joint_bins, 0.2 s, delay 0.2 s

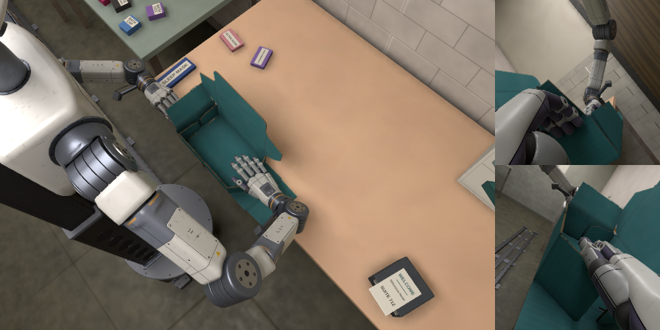R joints 11 59 -52 76 -37 64 62, 334 -276 806, -7 51 -86, 12 86 50, 28, tips 53 105 74, 27 143 96, 4 153 102, -17 144 97, -40 121 86. L joints -9 36 -31 100 -57 57 72, 292 45 882, 3 -77 -64, -1 64 -77, 54, tips 15 -12 124, 21 -82 125, 4 -80 125, -12 -83 121, -27 -84 109. Torso joints 815. Camera 140 -618 1933, 20 33 -92, 75 -66 -7

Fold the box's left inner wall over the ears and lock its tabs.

128 128 128 128 128 128 128 76 129 127 128 128 128 128 128 128 128 128 128 128 128 128 128 124 131 133 127 133 130 124 152 128 128 128 128 128 128 128 127 128 128 128 128 128 128 128 128
